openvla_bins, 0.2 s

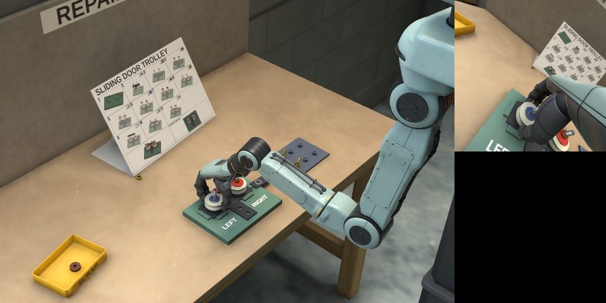R -38 140 1987, -2 78 63, -74 -43 51, 50, tips 19 20 148, 31 89 150, 8 90 150, -14 52 68. Base. Camera 1390, 1 -79 -62

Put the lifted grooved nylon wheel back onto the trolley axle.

129 129 127 128 128 128 78 128 128 128 128 128 128 128 128 128 128 128 128 128 128 128
